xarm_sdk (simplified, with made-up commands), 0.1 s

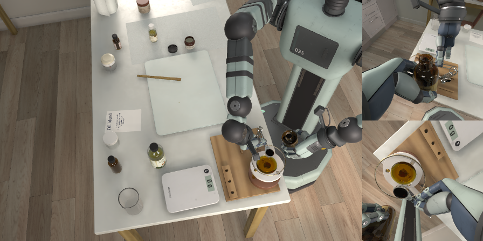R 452 33 180, -75 50 -43, 22 -43 -88, 0, tips 12 36 104, 19 39 104, 6 42 104, -9 36 47. L 411 102 212, -31 -67 -67, -92 4 38, 42, tips 12 -12 104, 18 -66 106, 3 -67 105, -11 -64 102. Base. Camera 977 201 1196, -36 -37 -86, -63 78 -7
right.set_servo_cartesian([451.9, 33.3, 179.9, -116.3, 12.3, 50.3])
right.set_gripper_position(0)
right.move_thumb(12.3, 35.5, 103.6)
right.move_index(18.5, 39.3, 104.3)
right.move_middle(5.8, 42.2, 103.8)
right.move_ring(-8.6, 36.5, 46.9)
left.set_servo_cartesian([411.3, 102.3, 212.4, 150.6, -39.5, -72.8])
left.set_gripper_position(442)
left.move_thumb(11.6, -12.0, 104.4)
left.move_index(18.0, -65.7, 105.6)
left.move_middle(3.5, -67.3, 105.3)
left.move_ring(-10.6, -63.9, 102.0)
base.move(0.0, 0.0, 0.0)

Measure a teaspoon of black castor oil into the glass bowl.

right.set_servo_cartesian([453.8, 32.5, 178.7, -123.4, 11.0, 50.4])
right.move_thumb(16.8, 56.5, 93.8)
right.move_index(14.7, 23.9, 95.1)
right.move_middle(3.3, 29.3, 94.9)
right.move_ring(-8.6, 36.6, 46.9)
left.set_servo_cartesian([413.1, 110.3, 208.6, 162.6, -42.3, -80.7])
left.set_gripper_position(283)
left.move_thumb(11.8, -26.3, 102.4)
left.move_index(17.2, -57.8, 104.4)
left.move_middle(3.0, -60.5, 104.5)
left.move_ring(-10.0, -61.9, 102.1)
